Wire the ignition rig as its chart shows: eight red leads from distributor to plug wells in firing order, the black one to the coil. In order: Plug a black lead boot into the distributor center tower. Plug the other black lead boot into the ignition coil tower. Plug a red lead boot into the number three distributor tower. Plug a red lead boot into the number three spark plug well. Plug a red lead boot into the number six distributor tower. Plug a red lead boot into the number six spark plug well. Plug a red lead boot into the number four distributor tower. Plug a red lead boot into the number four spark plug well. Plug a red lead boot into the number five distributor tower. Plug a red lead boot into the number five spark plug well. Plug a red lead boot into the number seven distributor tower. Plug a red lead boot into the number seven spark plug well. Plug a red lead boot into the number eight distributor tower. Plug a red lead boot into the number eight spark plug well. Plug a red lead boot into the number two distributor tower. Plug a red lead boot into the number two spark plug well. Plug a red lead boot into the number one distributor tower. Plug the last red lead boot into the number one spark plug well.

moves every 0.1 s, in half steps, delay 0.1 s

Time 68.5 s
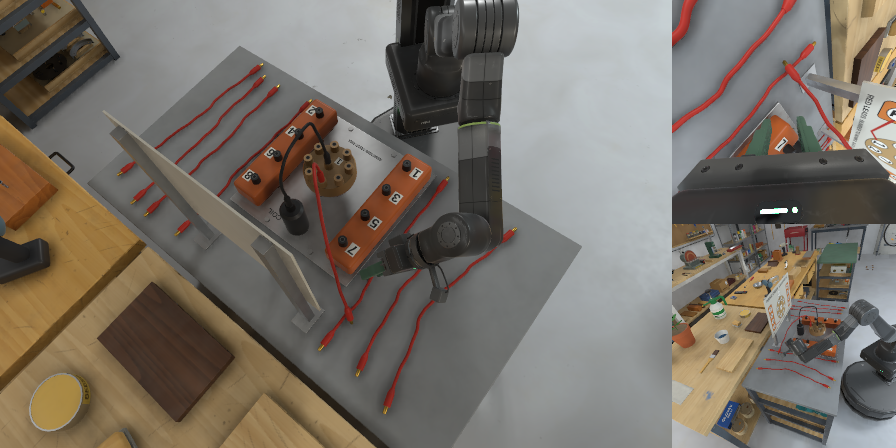C564 R496727324431573496435436460036e551650409

R508530434542454505500
R506528438539454505500
R502524450532462505500
R501516466522472504500
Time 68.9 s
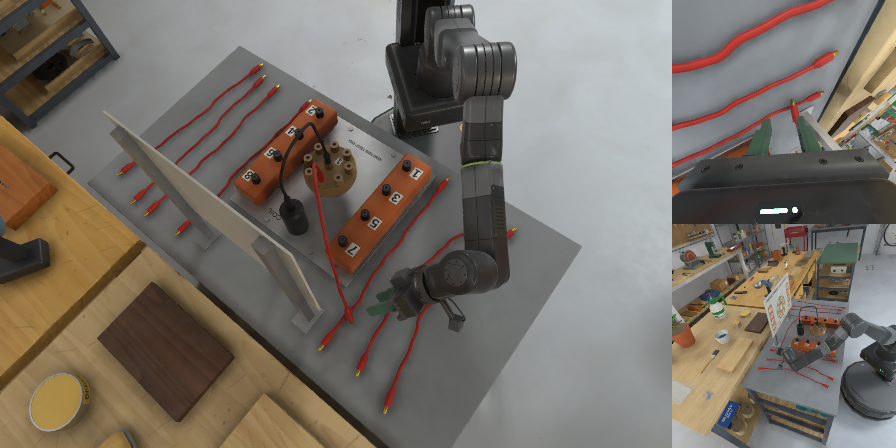C564 R498734309430572496457454422036e552665398

R502508482513484501500
R501502494
hold
hold
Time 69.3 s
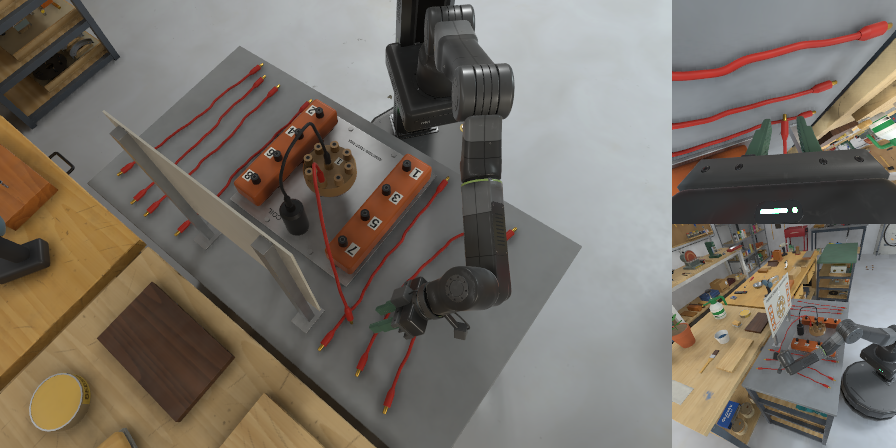C564 R498737304430571495469463413036e552671394

hold
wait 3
R483502507495500503500
R465508512491498504500
R449512518491498504500
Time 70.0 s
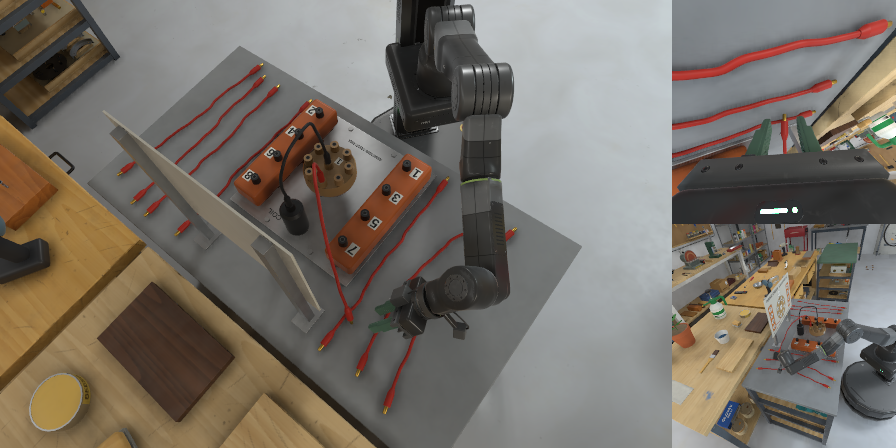C564 R496738305429570493469460413036e550669395

R443512519491500504500
R450510515492500503500
R468506510
R485502506
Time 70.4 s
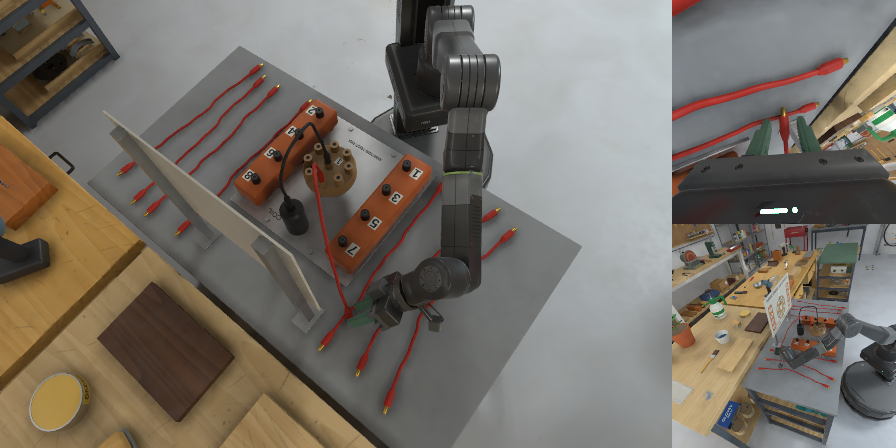C564 R485740308428568488471455416036e545666397

hold
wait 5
R501498502500500500464
hold
hold
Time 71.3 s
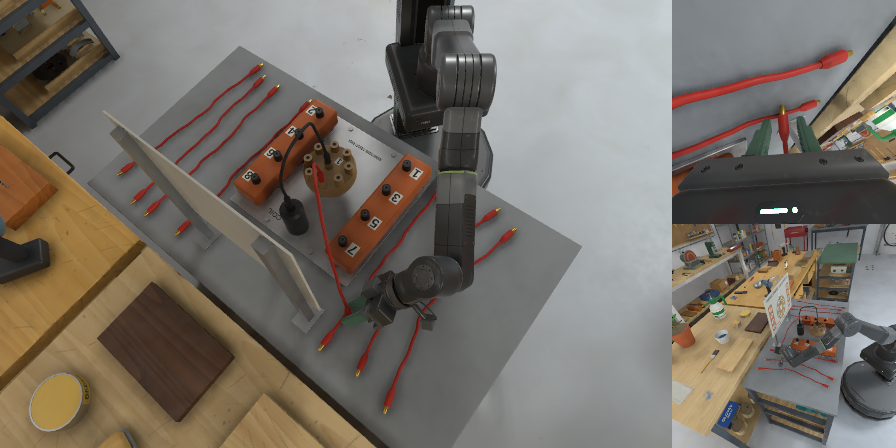C564 R483741308428568488471455416035e544667397

R502496503
hold
hold
R501494502
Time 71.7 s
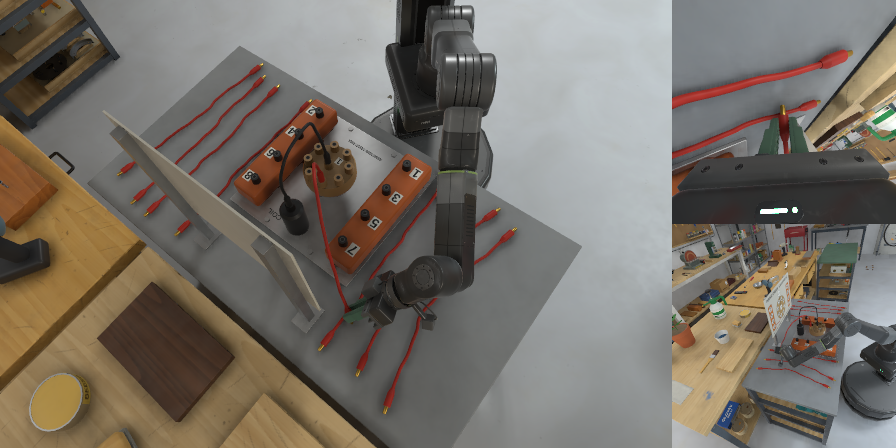C564 R483741308428568488471455416014e544666397

R501486502
R501476502
R501464502
R501468502
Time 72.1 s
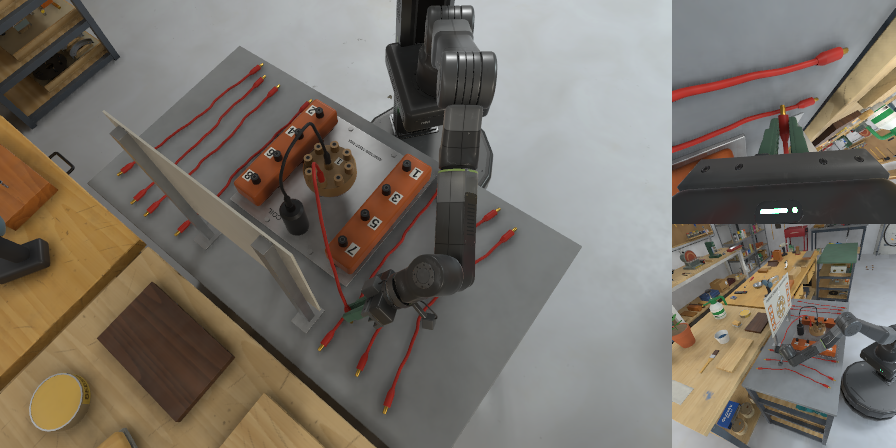C564 R483737308428568488471455416014e545665398

R501482502
hold
hold
hold
hold
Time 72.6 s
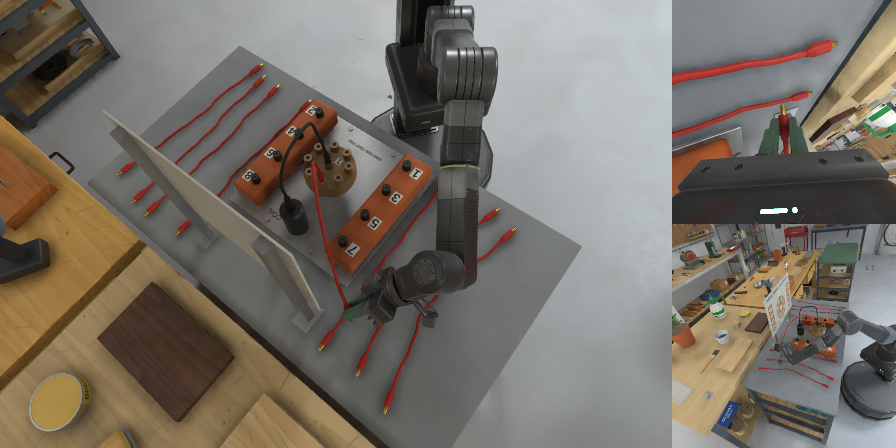C564 R483734308428568488471455416014e545664399

R507490517504502502500
R515482536508502502500
R526470560514504503500
R536462582521504505500
R543456599523506506500
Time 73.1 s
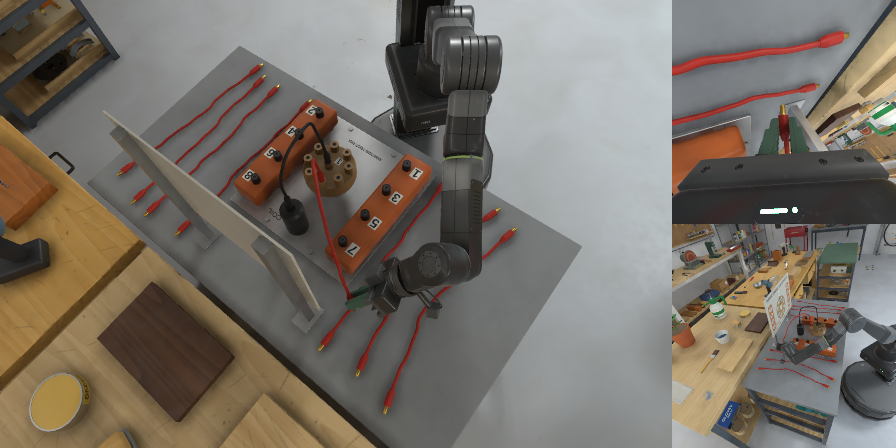C564 R486731315427568493470459414014e547659402

R543452609526506506500
R542454612526506506500
R539458614526506506500
R538462617526506506500
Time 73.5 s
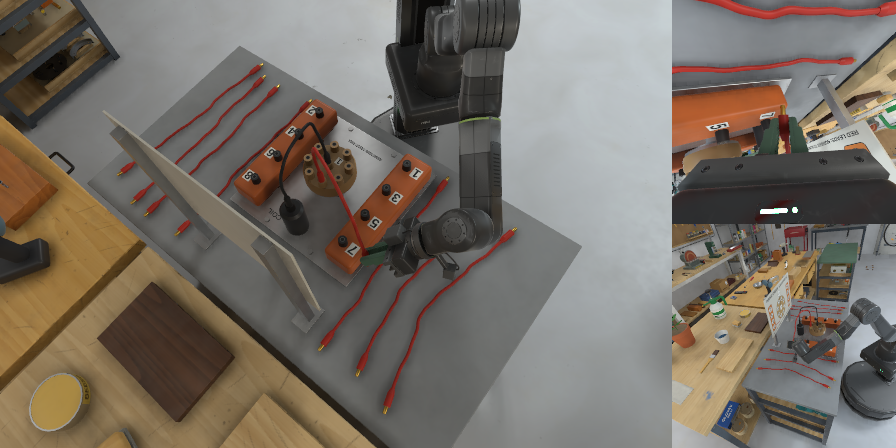C564 R495722337423564507469474409014e552645413

R537464618526506506500
R534474617525504505500
R532484614525504505500
R526498596521502505500
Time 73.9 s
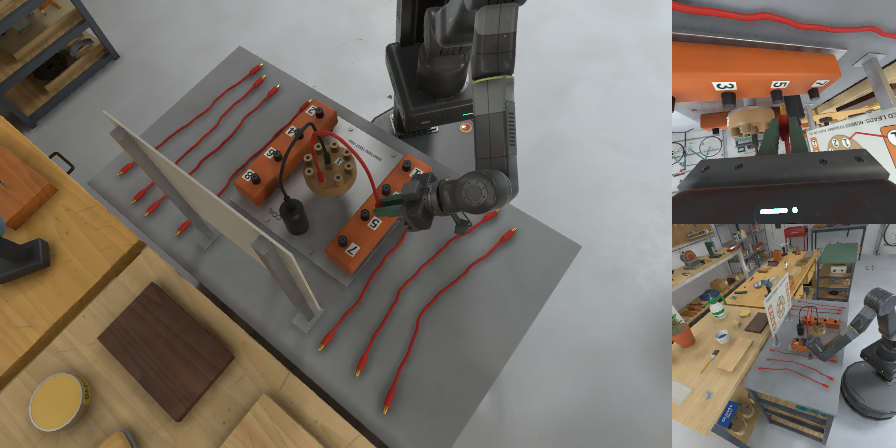C564 R503714364421557522468491406014e557632429

R521510570515502504500
R512514543509502503500
R505514518
R500508507502502499500
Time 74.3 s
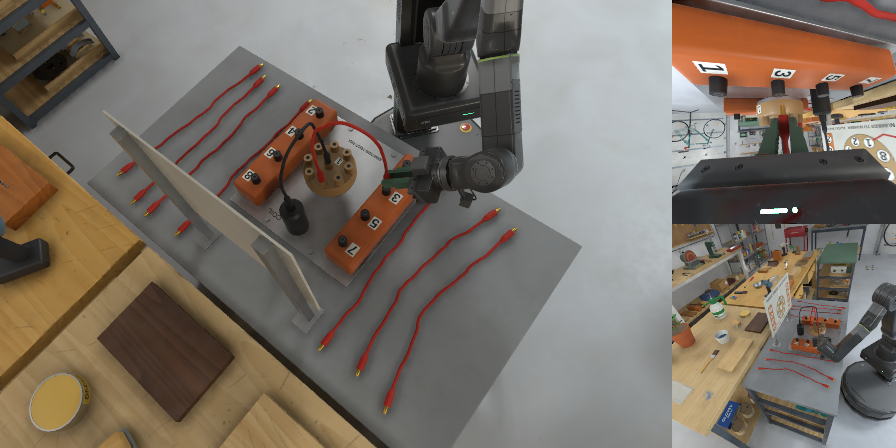C564 R507716377419552528467499406014e559630432

hold
hold
hold
hold
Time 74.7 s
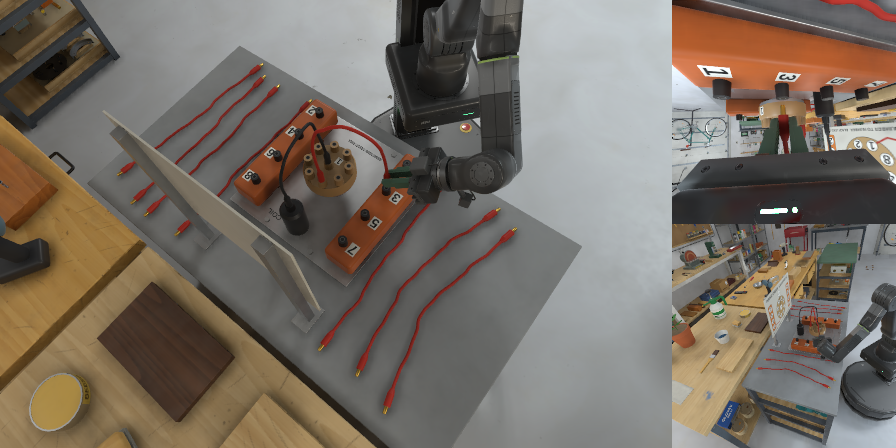C564 R507717377420552529466500406014e559630432

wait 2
R498502501
R498506501
R498508501
R499508503
R499508503
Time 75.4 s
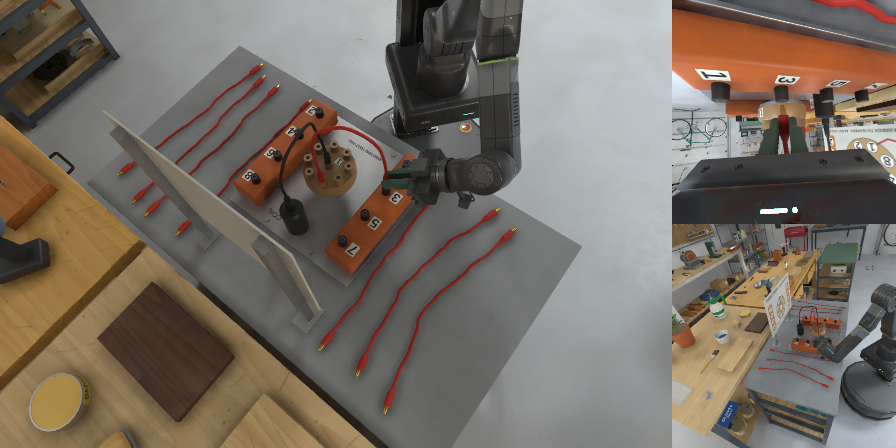C564 R507719377420552529466500406014e558631431

R501510502
R501512502
R501510502
R498508501
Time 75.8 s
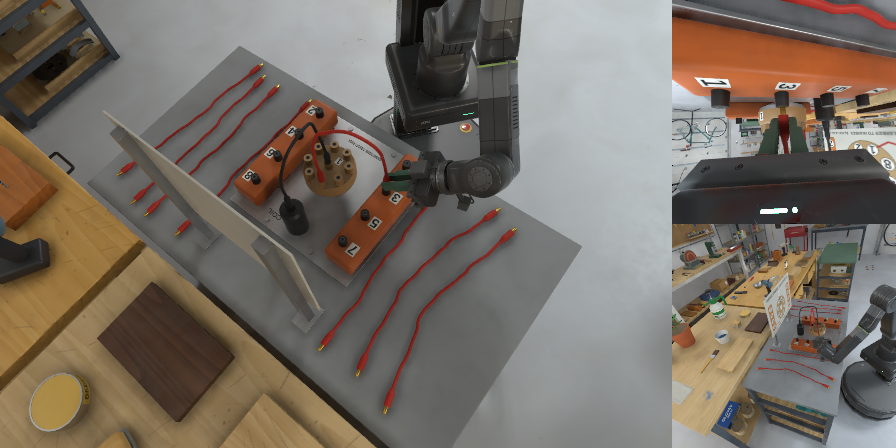C564 R507720377420552529466500406014e559632430

hold
hold
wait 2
R499506503
R499512503
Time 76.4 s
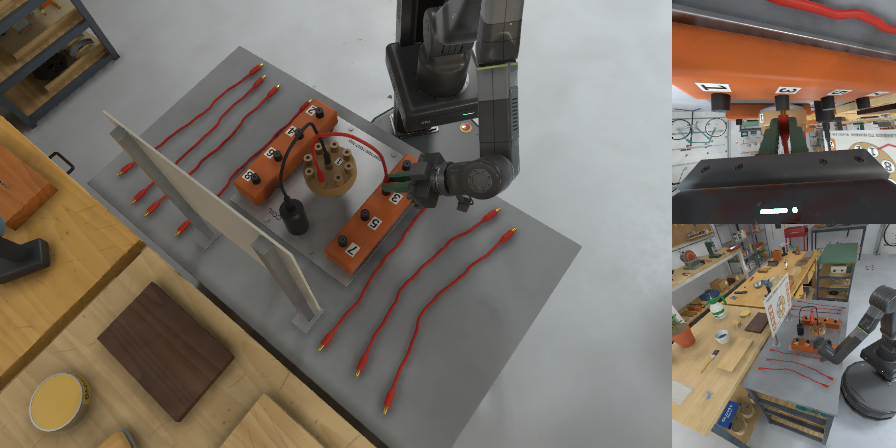C564 R507722377420552529466500406014e559632429

R498518501
R498520501
R498516501
hold
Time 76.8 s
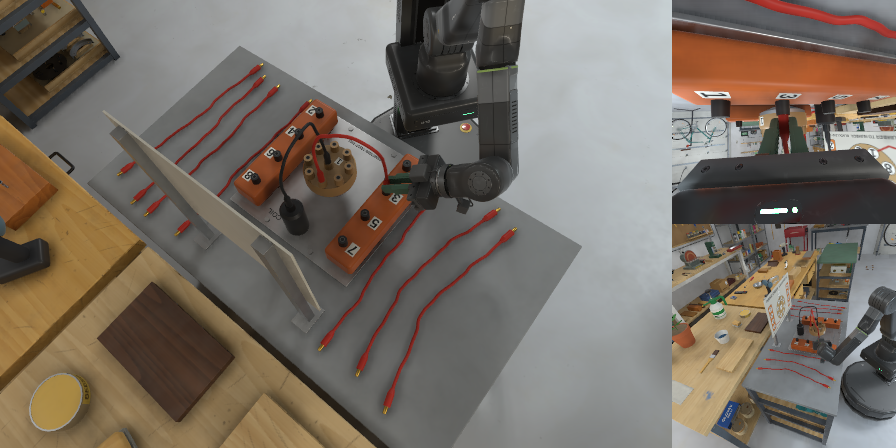C564 R507723377419551529466500406014e559633427

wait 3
R498504501
R498498501
R498496501
hold
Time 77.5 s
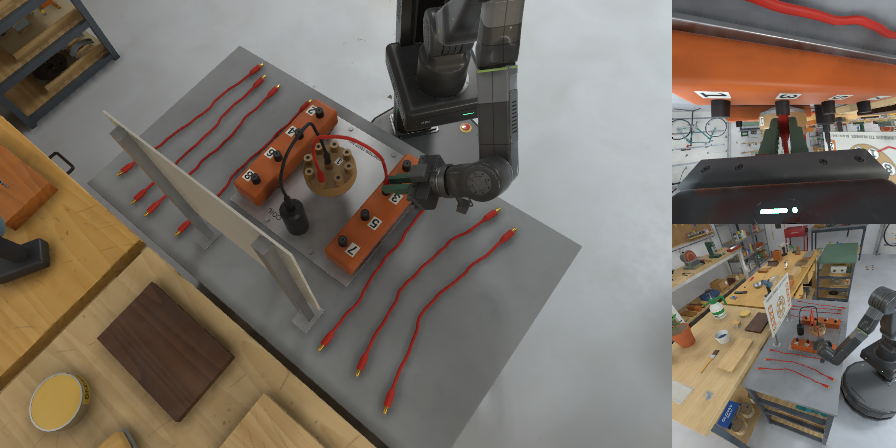C564 R507723377420552529466500406014e559633428

hold
hold
hold
R499498503500500500500
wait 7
R499498503500500500514
hold
hold
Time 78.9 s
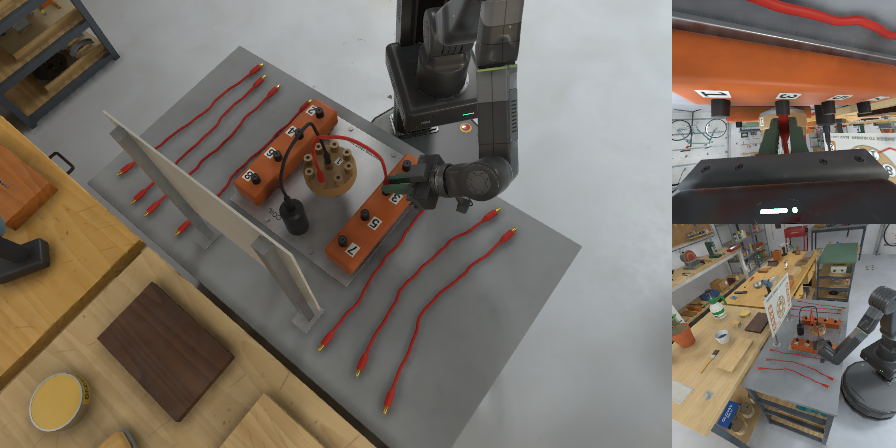C564 R507723377420553529466501406014e559632428

hold
R503498501
R511494498
R519490496498500501500
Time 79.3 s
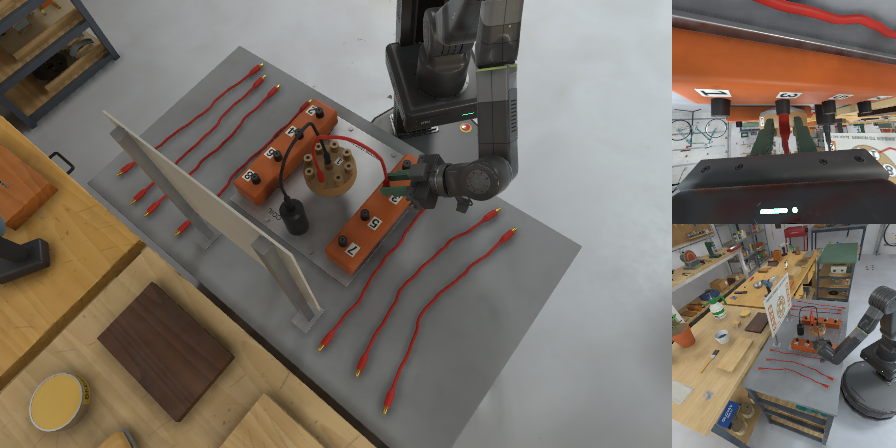C564 R507723377420553529466501406028e559632428

R532484497496502501500
R543480507491506497493
R546478532482514491500
R537480562474524484500
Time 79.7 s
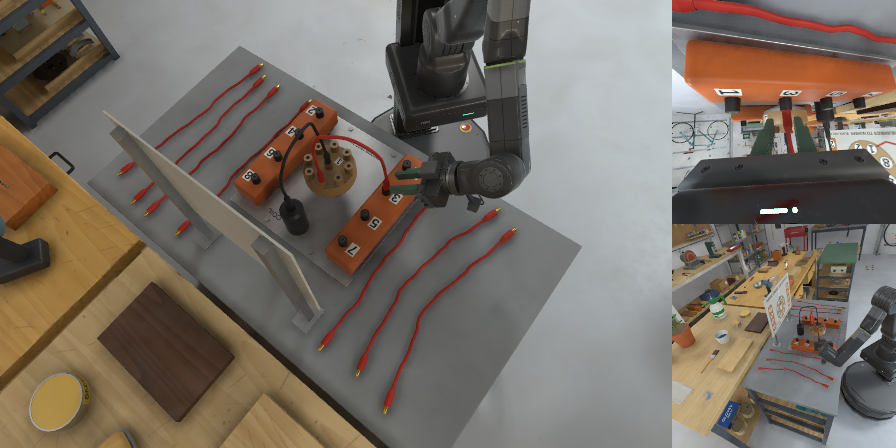C564 R514720378422555529463496407028e562629434

R516482591468534481500
R491486608465542478500
R466492613467546476500
R449496610470548477500
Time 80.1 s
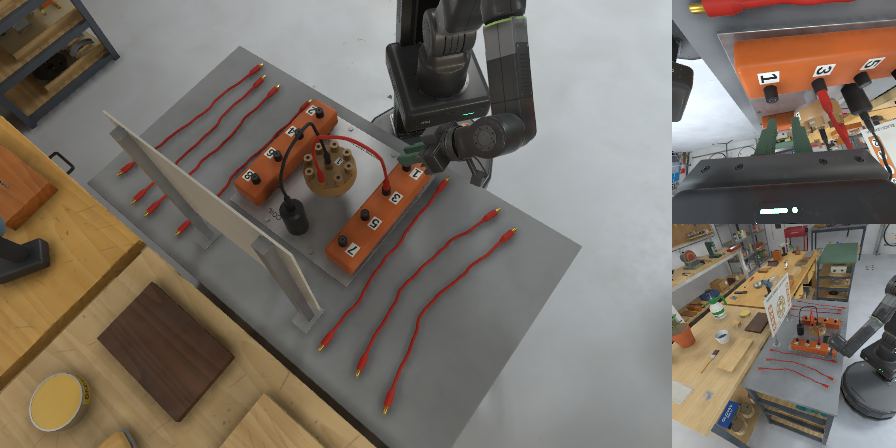C564 R516716397439573531439482423021e556619455

R436498602473550478500
R426500594475552478500
R418502585475554478500
R411500580477554480500
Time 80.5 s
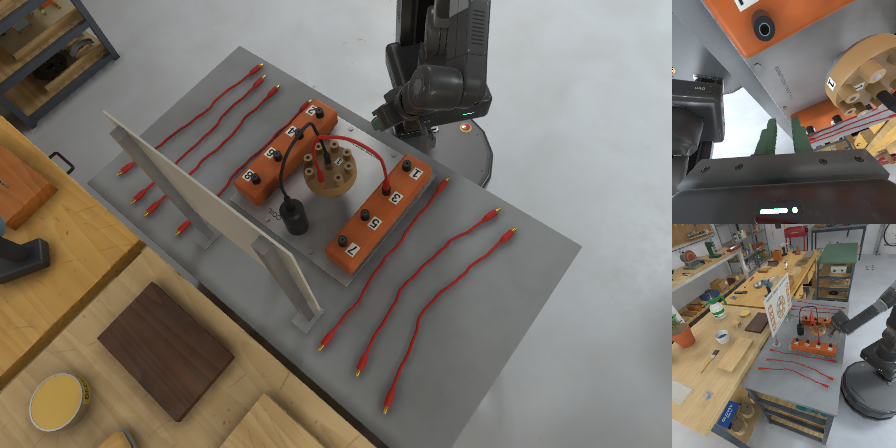C564 R503717416462586533415482450021e551615469

R409500576478556479500
R407502573477556480500
R404504572478554481500
R406506571476554482500
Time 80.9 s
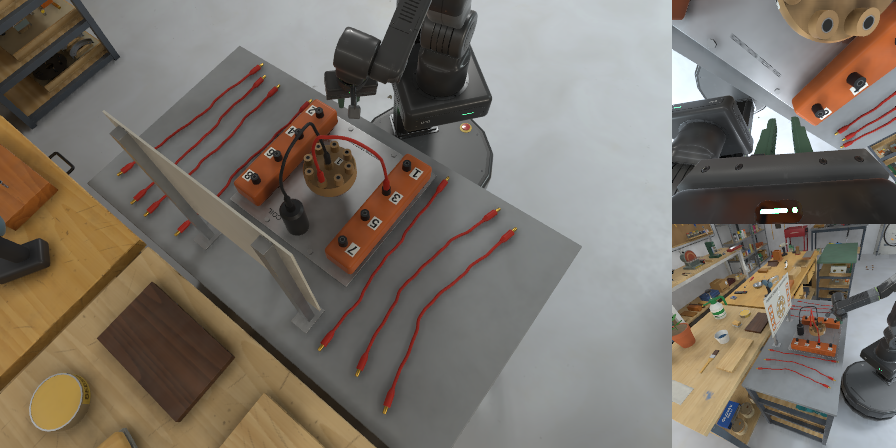C564 R482717435493597525400494497021e542615475

R409508569475554481500
R411510568473554482500
R417514563474554484500
R429522556474550484500
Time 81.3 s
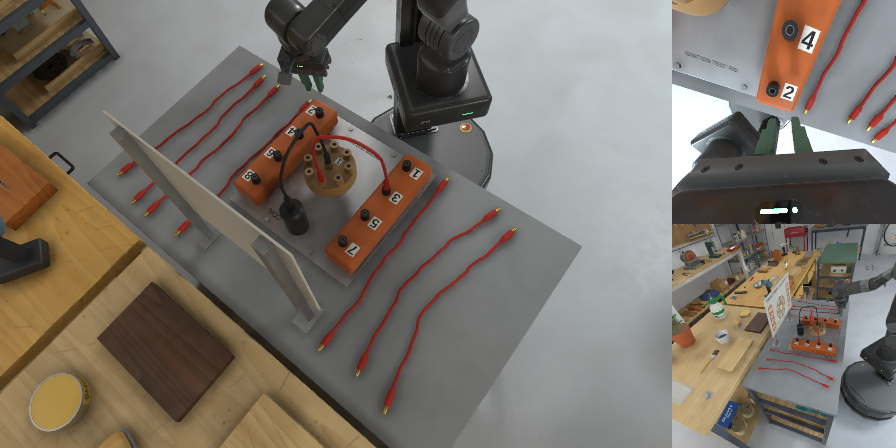C564 R464719447512599507406509532021e532616475

R448536540478542486500
R468544524483530490500
R488542511492518496500
R501532502497508499500
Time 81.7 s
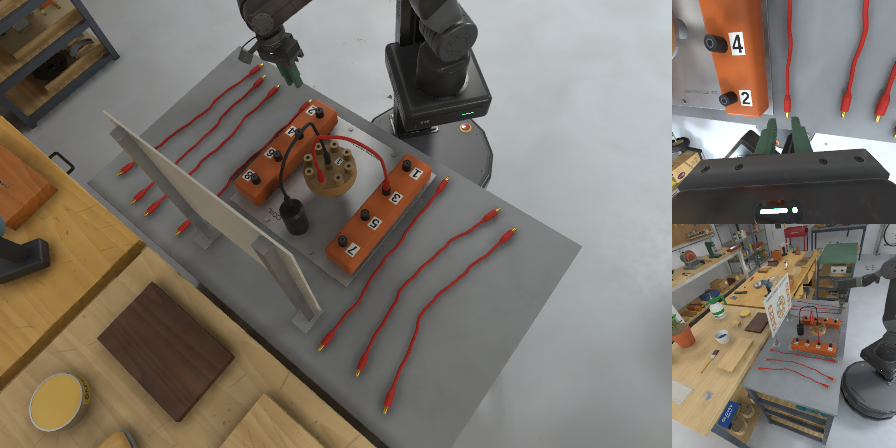C564 R452727457522596484423527558021e516621477

R503518498500502500500
R502504499
hold
hold
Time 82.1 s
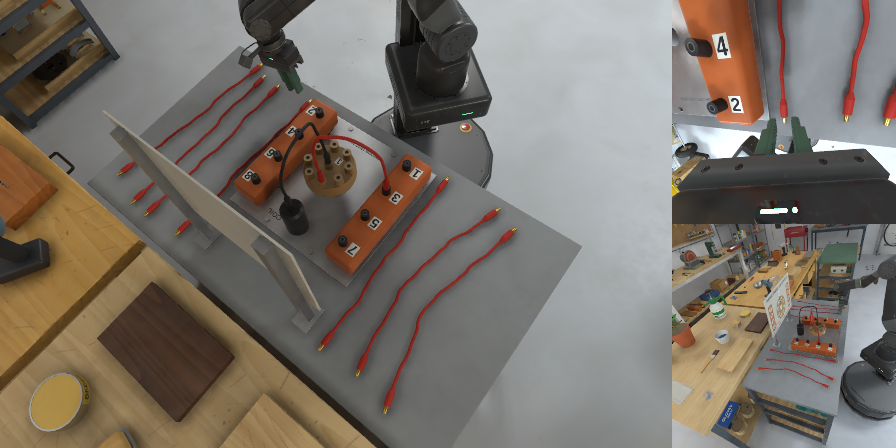C564 R452731457522596483424528559021e515621476

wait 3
R503500498
hold
hold
R503500501
R506512498
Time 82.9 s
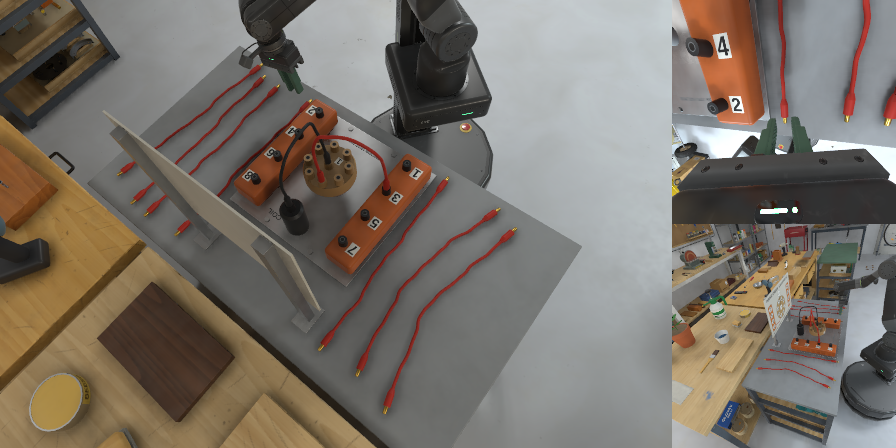C564 R452731456522596483424528559021e515621476

R511526498500502500500
R515538497500504500500
R515546494500504500500
R514546493
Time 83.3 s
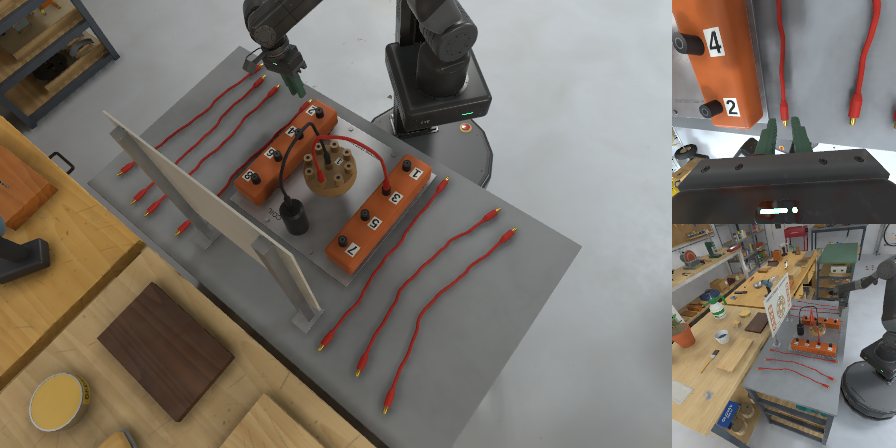C564 R454736456522596483425528560021e514622476

R512538492
R509526496
R505516497498500501479
hold
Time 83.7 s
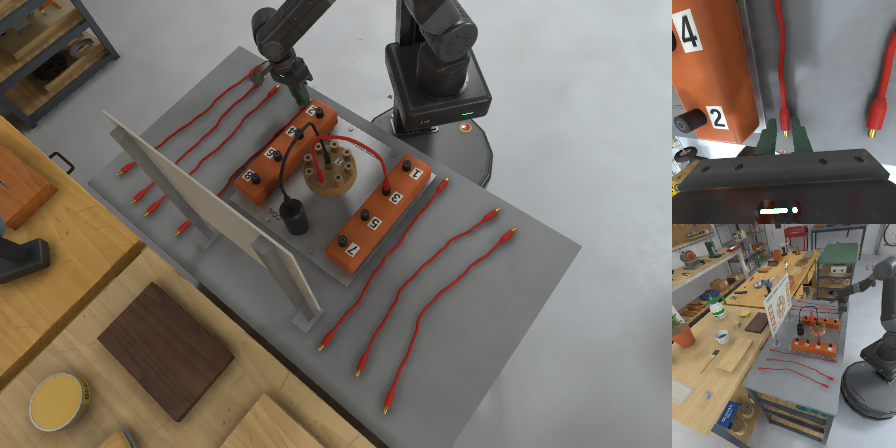C564 R456744455522596483426528561021e510624473

R503500501
hold
hold
hold
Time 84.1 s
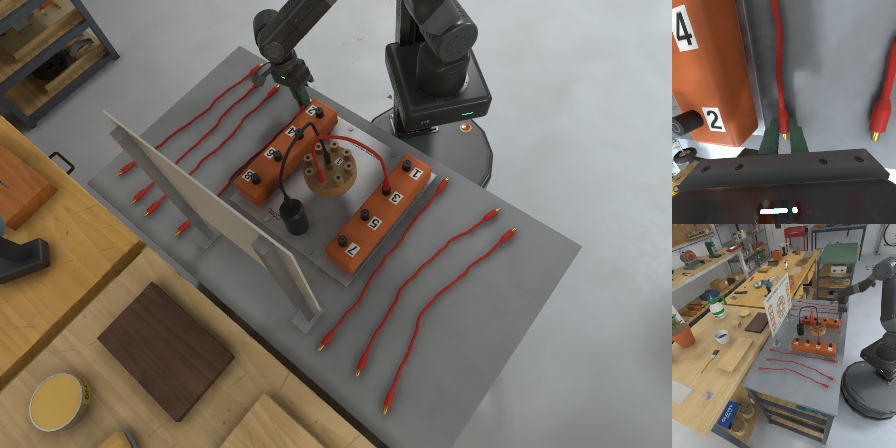C564 R456745455521596482426528561014e510624473

R500498500
R498490504504500502500
R490484510507500507500
R474490522516500520500
R464500532527500532500
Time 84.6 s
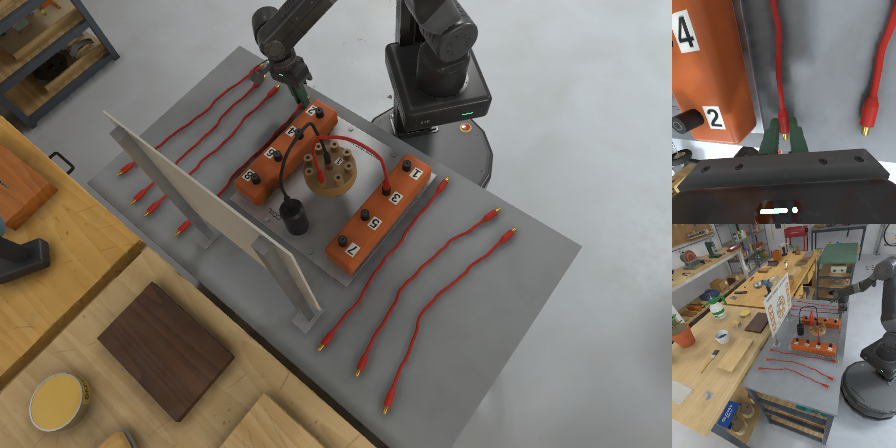C564 R454743456517597486425523562014e511623474

R469506526524500528500
R483510514514500517515
R493508507506500508500
hold
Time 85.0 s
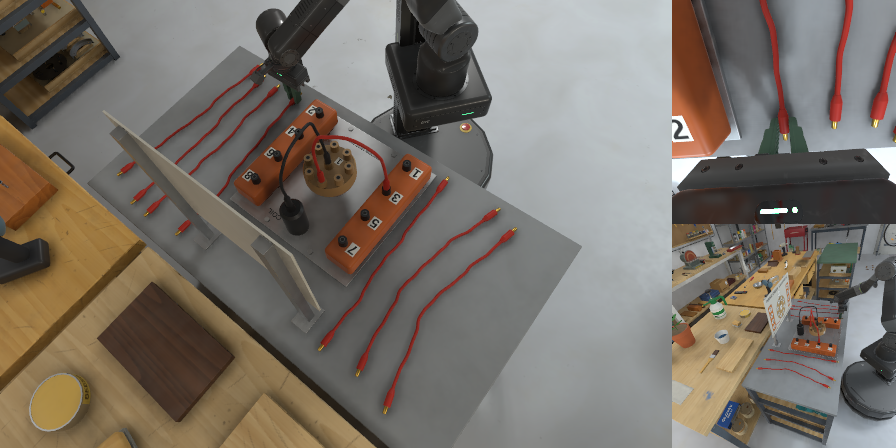C564 R449745461501600499423501563014e514622473

hold
hold
hold
R502500499503500501500
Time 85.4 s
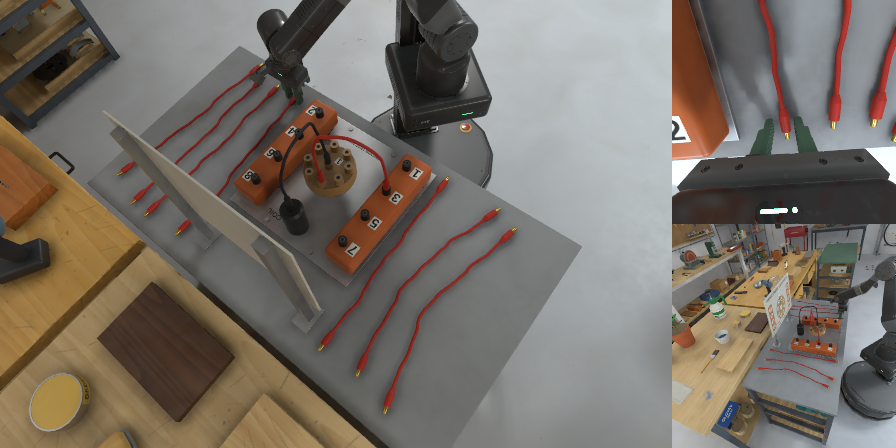C564 R449745461501600500423501563029e514622472

R502500499508500494500
R503500501517500486500
R501500502528500476500
R503500501537500470500
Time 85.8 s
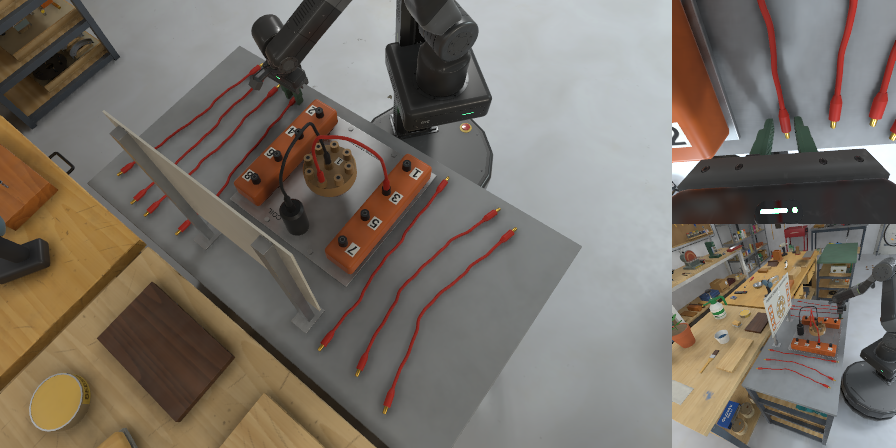C564 R449745461508599509423500563029e512623470

R503500501541500467500
R504498502541500467500
R504498502539500469500
R504498502539500469500
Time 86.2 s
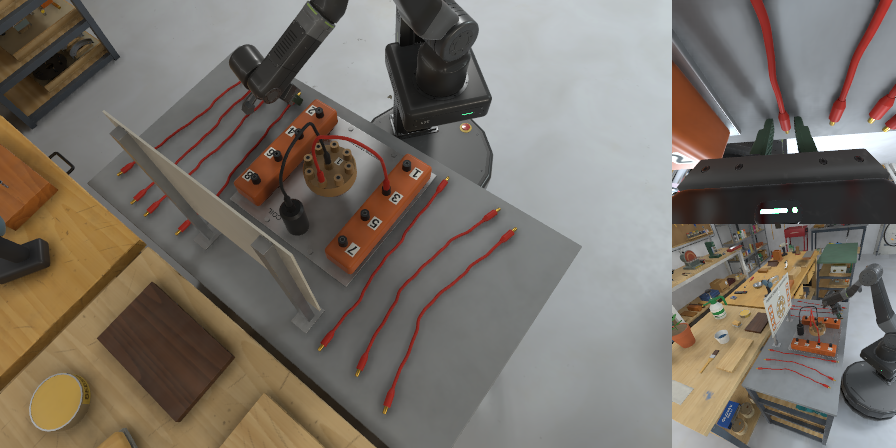C564 R449745462533586540423500563029e497635458

R503498501532500473500
R501498502523500480500
R503498501512500489500
R503498501
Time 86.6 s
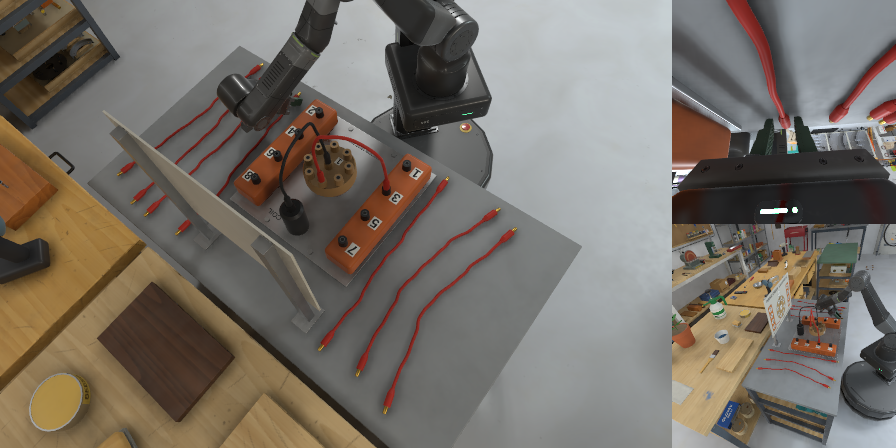C564 R449745462545571554423500563029e490643451

hold
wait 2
R501500502
R502502503500500500472
R504502502
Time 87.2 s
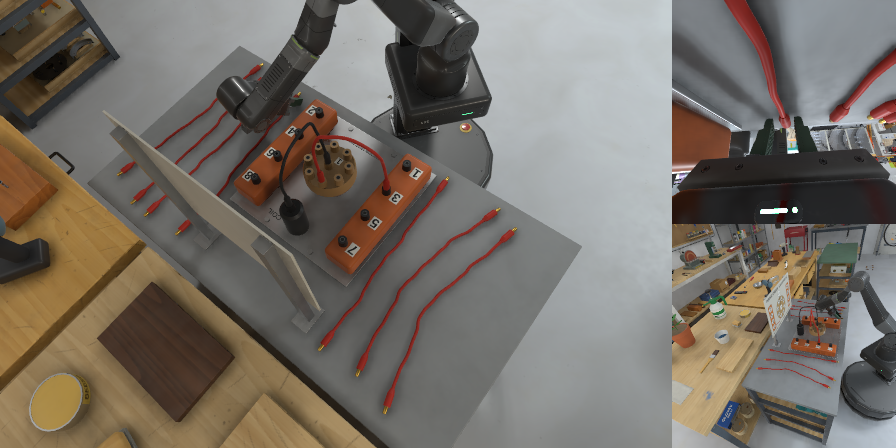C564 R449745462545571554423500563029e490643451

hold
hold
hold
hold
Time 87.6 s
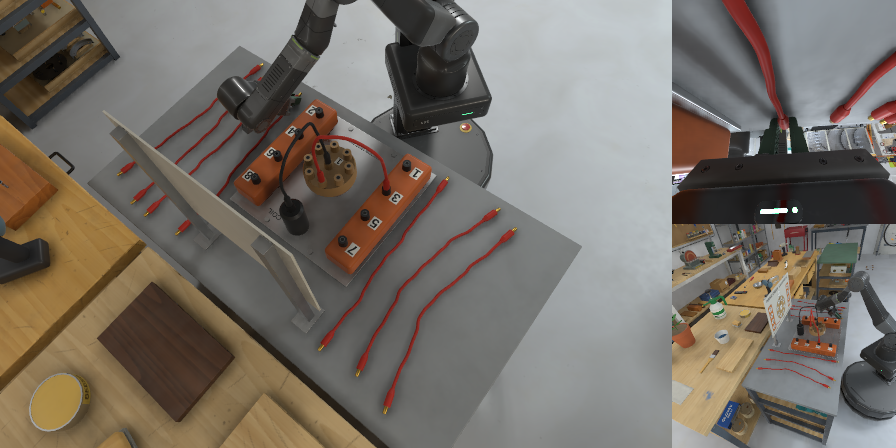C564 R449745462545571555423500563013e490643451

R501498502
R501492502
R501482502
R503470501
R502464499
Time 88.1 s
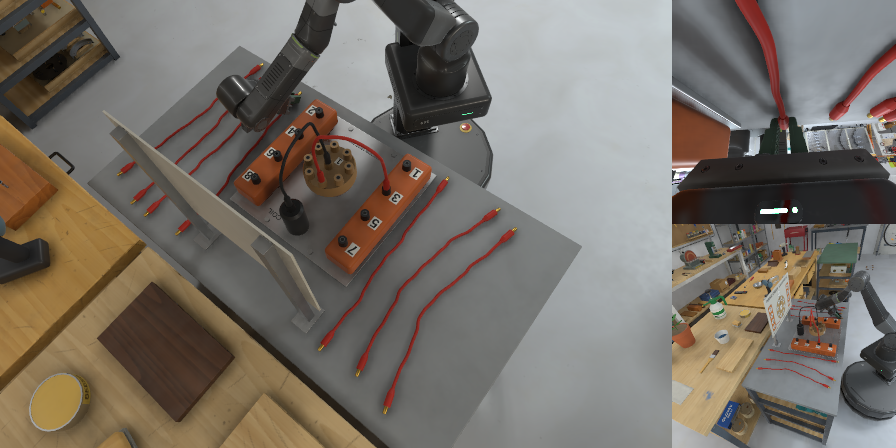C564 R449743462545571555423500563013e490642452

R502476499
hold
hold
hold
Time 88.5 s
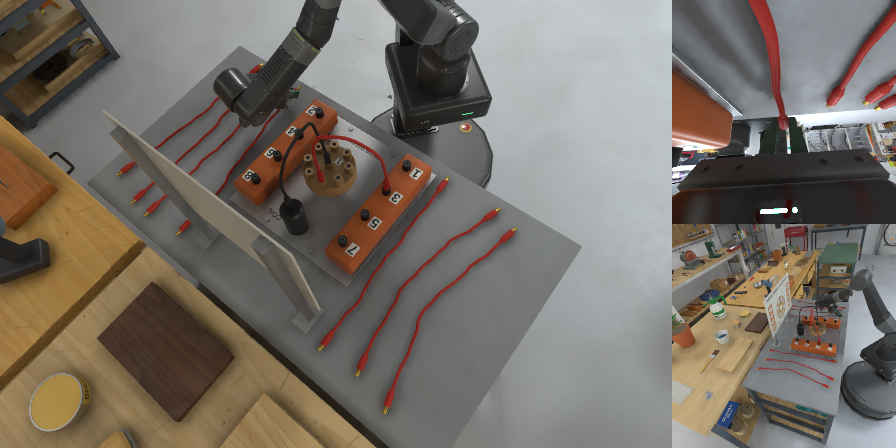C564 R449739462545571555423500563013e492640453

R501498502
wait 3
R509486499494498502500
R518468495487496502500
R535442488476494504500
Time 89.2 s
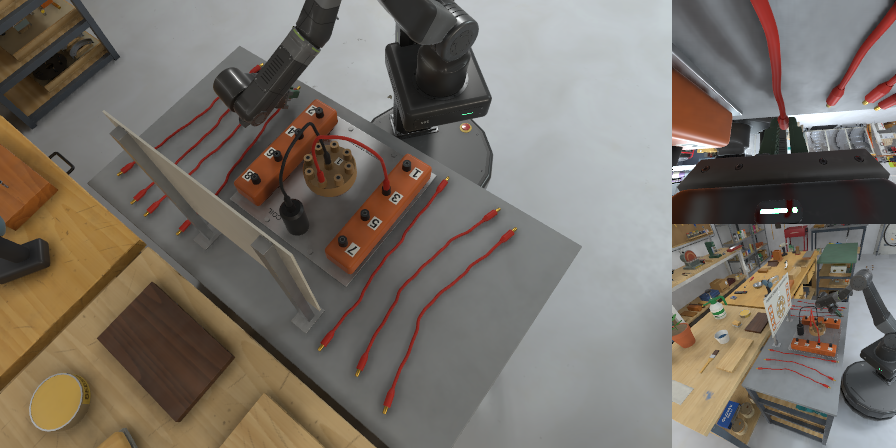C564 R450737462544573553422502563013e496637455

R550424481467492505500
R560412471457488508500
R566412458452486508500
R569418438448486509500
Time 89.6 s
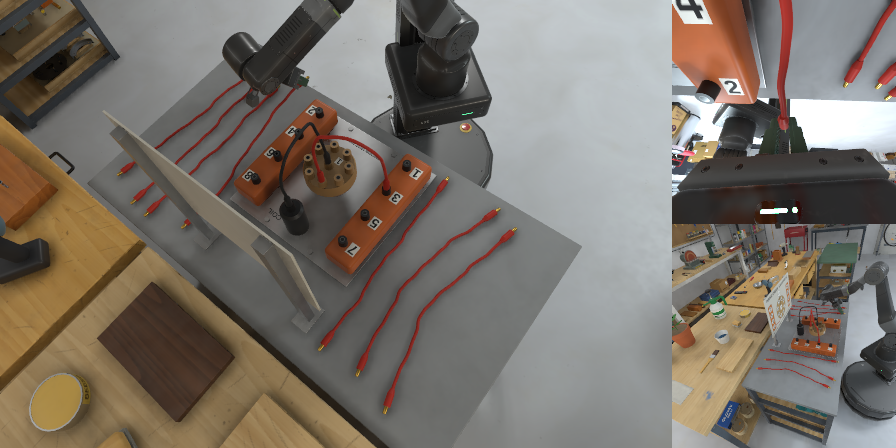C564 R459723458538584538418512556013e511625463

R567430421445484511500
R556446404441484513500
R541460393441484516500
R515470383440484519500
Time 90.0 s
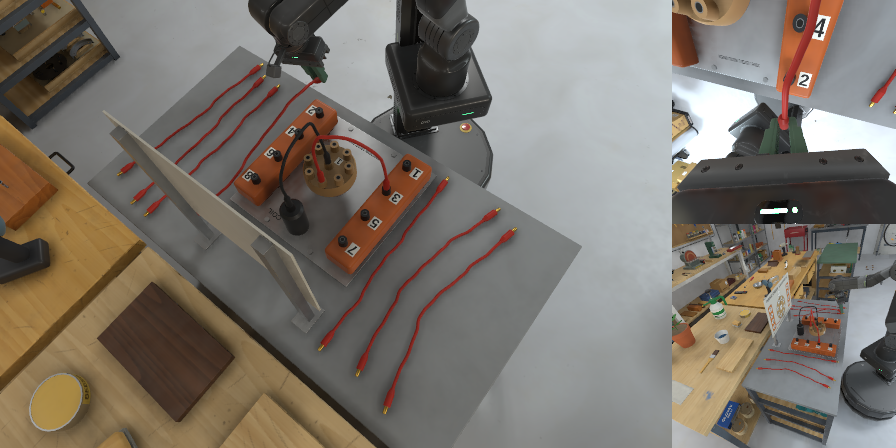C564 R473708441527596505411523538013e534616475

R490480379440484522500
R468488374441484523500
R455494373442486525500
R455500373443486527500
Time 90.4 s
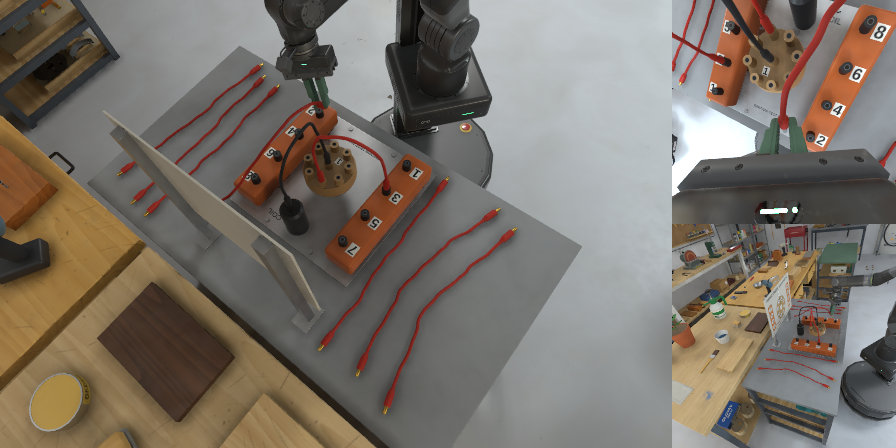C564 R472703416515593466404521517013e539615478

R464508379447486529500
R477518399458490526500
R490526425469492519500
R498524455482496512500
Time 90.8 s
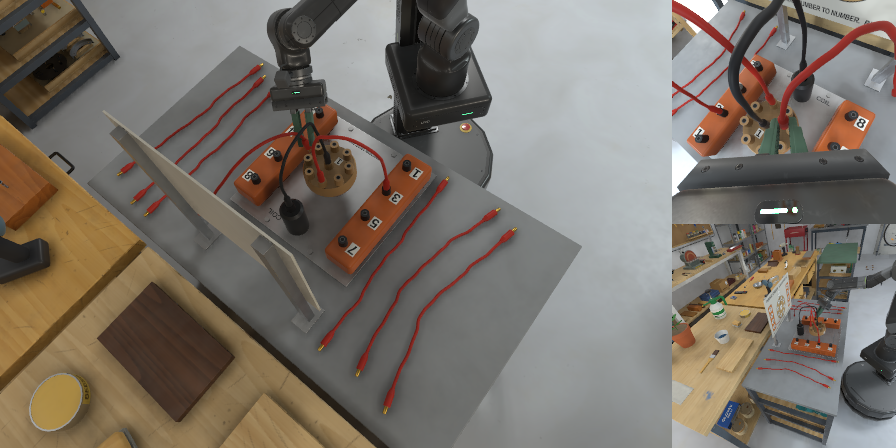C564 R465705391503576436400506501013e534616473

R501518480492498506500
R502510496497500502500
hold
hold
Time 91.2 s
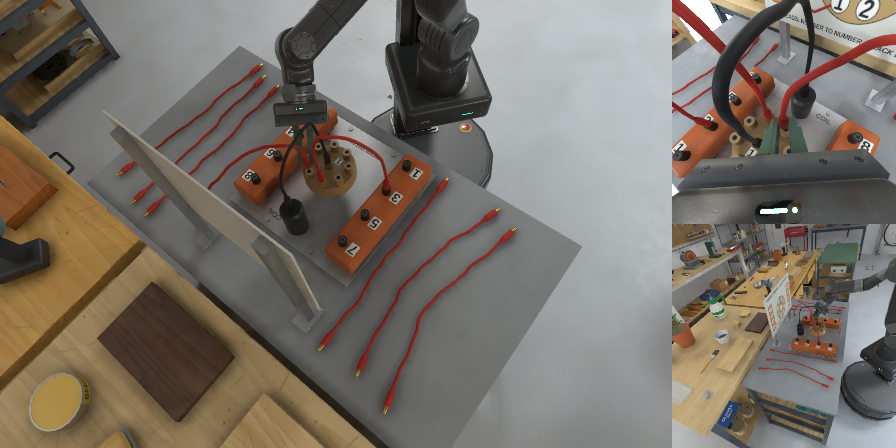C564 R464709385501571429400500499013e531617470

hold
R502500499
hold
hold
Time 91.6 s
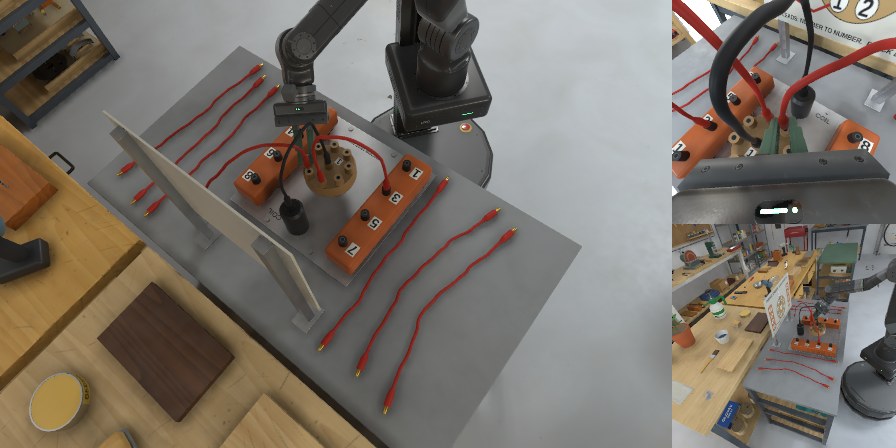C564 R464709385501571429400500499013e531617470

hold
hold
hold
hold
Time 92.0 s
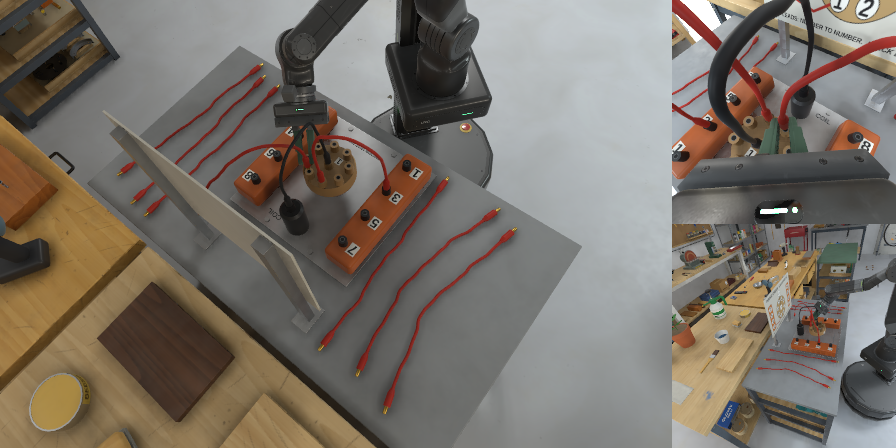C564 R464709385501571429400500499013e531617470

hold
hold
hold
hold
R501504502
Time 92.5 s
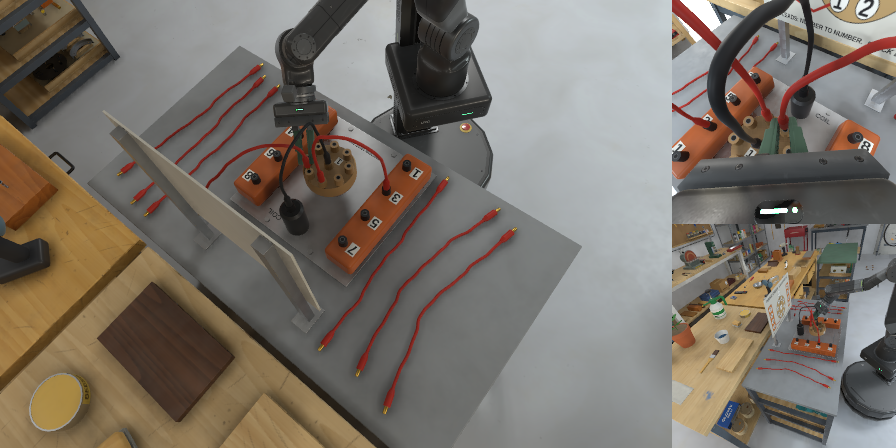C564 R464709385501571429400500499013e531617470

R502510503
R502514503
R503512501
R503512501
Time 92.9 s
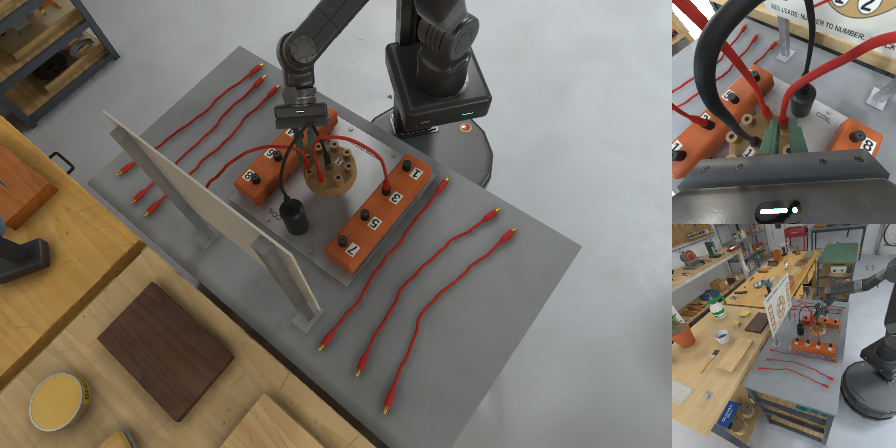C564 R464711385501571429400500499013e530618469

R503512501
hold
hold
hold
